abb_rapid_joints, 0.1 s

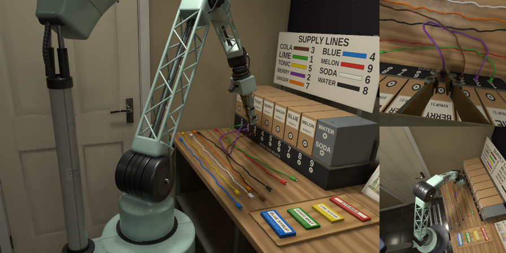R joints 47 29 99 -21 41 58, 532 -660 177, -2 -32 -95, 100 -2 -1, 14. Torso joints 24. Base. Camera -791 156 638, 89 -32 -32, -33 -94 2
MoveAbsJ [47.3,28.6,99.3,-20.9,40.6,58.0], vmax, fine, tool0;
g_MoveTo 14.5;
Set_torso [24.1];
Set_base [0.0,0.0,0.0];

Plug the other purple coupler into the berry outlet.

MoveAbsJ [48.5,30.1,97.6,-21.4,39.3,56.8], vmax, fine, tool0;
g_MoveTo 0.0;
